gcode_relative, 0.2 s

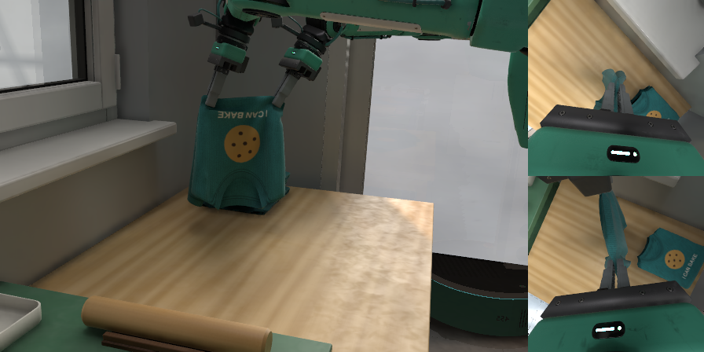R 634 -32 1056, 35 38 -86, 73 -68 0, 5. L 735 79 1058, 23 25 -94, 73 -68 0, 7. Base. Camera 45 1071 1219, 47 -84 -26, -87 -50 4

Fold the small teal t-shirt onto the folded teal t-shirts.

T1 G91 G1 X6.6 Y-0.1 Z-0.6 A0.2 B-0.5 C-5.4 S0.0
T2 G91 G1 X15.7 Y-9.5 Z-0.2 A0.7 B-0.5 C-5.2 S6.0
